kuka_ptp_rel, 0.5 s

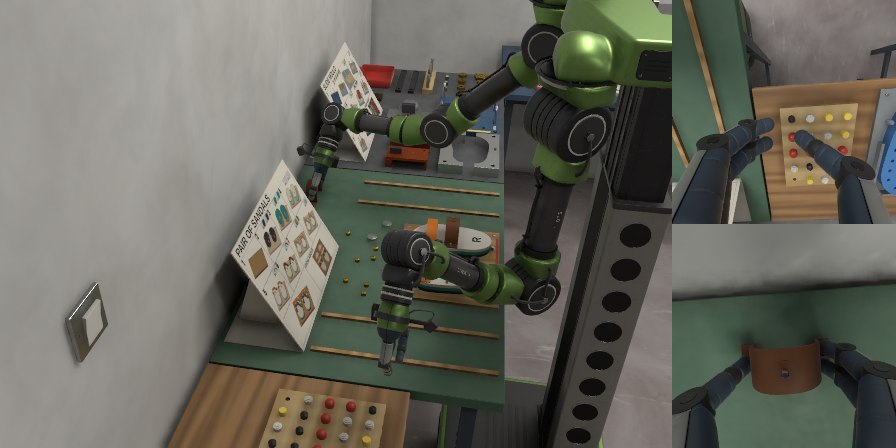R joints 20 36 50 42 -90 62, 697 -351 27, 26 0 -97, 2 -100 0, 68, tips 0 -42 145, 12 44 147, -12 44 146. L joints 33 -3 130 -29 -96 -143, 358 460 152, 0 0 -100, 16 99 0, 22, tips 0 20 145, 12 -19 147, -12 -19 147. Torso joints 638. Base. Camera 270 1445 1139, 16 -81 -56, -98 -19 0

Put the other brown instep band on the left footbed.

R: PTP_REL {A1 -1.86, A2 -1.55, A3 9.88, A4 -0.34, A5 -8.21, A6 9.95}
R: GRIP(53.3)
L: GRIP(22.0)
